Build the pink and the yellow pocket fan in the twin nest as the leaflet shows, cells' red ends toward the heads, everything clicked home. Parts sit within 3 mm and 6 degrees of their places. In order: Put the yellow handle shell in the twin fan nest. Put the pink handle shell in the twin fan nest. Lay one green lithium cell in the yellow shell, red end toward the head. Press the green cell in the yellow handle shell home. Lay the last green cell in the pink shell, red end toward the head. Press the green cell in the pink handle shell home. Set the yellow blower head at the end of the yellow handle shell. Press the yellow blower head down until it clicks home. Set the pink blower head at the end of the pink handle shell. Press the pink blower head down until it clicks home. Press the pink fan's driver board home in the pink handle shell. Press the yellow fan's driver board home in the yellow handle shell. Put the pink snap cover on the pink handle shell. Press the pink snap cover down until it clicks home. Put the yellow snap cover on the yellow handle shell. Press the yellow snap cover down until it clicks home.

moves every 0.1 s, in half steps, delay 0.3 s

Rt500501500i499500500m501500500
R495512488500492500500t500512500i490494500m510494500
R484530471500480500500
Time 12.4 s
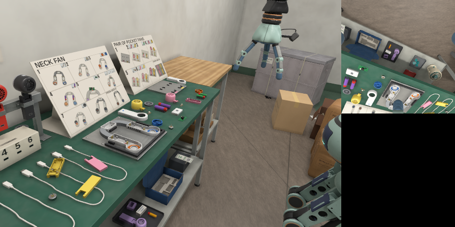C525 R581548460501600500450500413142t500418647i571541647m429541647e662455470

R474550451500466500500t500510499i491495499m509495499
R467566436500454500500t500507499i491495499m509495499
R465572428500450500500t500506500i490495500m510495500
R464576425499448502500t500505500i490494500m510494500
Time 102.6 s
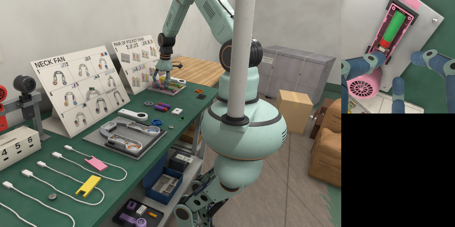C525 R498613584500600500456500410039t500473646i524514646m477514646e525481539

R503506499500494500500
R503504499500490500500t500498501
R503506499500490500500t500497501
R500514500
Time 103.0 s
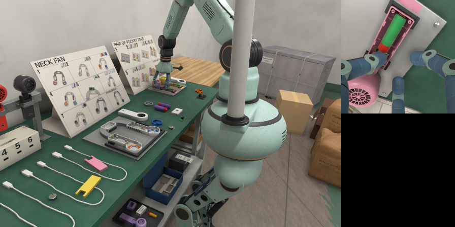C525 R499616584500600500458500409038t500474646i524514646m476514646e525483540

R500520500498498499500
R499520497t500495502
R499516497
R499504497t500494503
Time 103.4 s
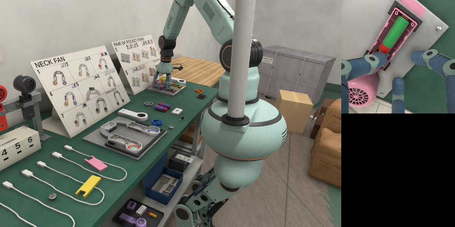C525 R500616584500600501462501407038t500475645i524514647m476514647e525483540

R499490497t500493504
R500484500
R500480500
R500488500t500501500
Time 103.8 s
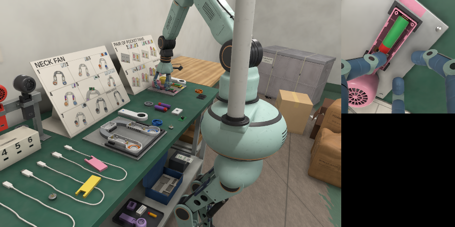C525 R500616584501600501463501407040t500473646i524514647m476514647e524483540

R500496500t500503498
Rt500503498
Rt500502499
R501496503
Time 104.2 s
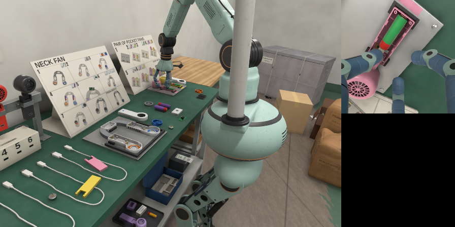C525 R500613584500600500463500407043t500468649i524514647m476514647e525481539

R505480512500502500500
R511466526
R523476549500504500500
R534492574500508500500
R536502579500508500500
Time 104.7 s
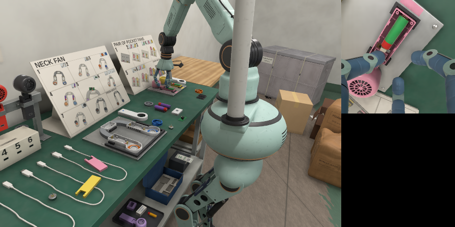C525 R500611585500600500462500407040t500472647i524514647m476514647e526480539

R531508572500508500500
R520522546
R509532517
R501524503
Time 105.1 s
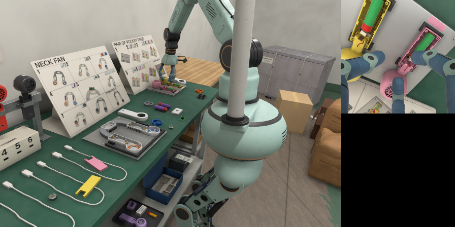C525 R506608599500600500458500409040t500472647i524514647m476514647e531483544

hold
hold
hold
R501510498
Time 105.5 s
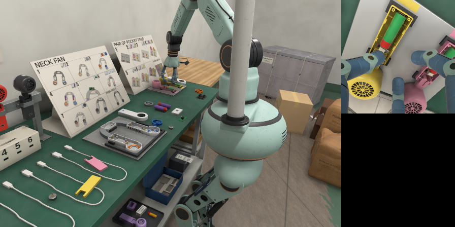C525 R509613605500600499456499410040t500472647i524514647m476514647e532488549

R502520497
R504516497500496500500
R503506499500490500500
R503504499500488500500
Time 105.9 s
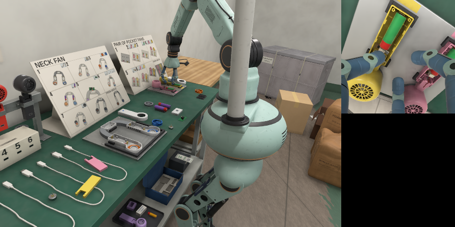C525 R509615605500600500456500410040t500472647i524514647m476514647e531489549

R503504499500486500500
R503504499500486500500
R503506499500488500500
R501514498
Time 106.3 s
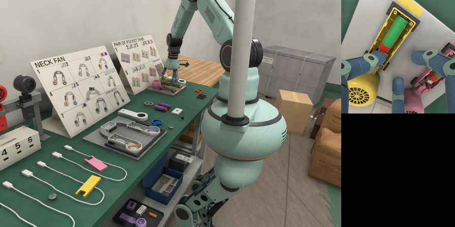C525 R510616605500600500461500408040t500472647i524514647m476514647e531489550

R501520498
R499520497t500498501
R499516497
R499504497496498500500t500496502
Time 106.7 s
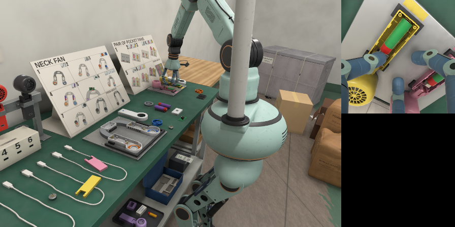C525 R510616605500600501469501405039t500474646i524514647m476514647e531489550

R499490497
R500482500t500496502
R500480500t500499501
R501488498t500501500
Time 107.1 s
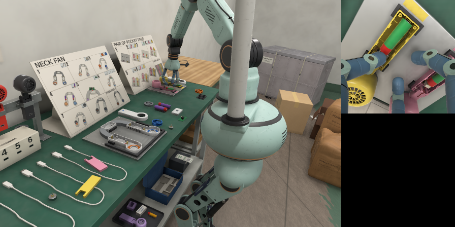C525 R510616604501600501470501405040t500473646i524514647m476514647e531489550

hold
hold
hold
R500472500
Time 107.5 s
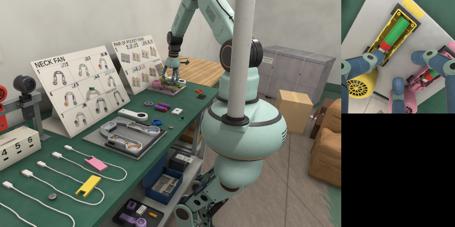C525 R510613604500600500470500405041t500471647i524514647m476514647e532487549

R500448500
R500462500
R500488500
hold
hold
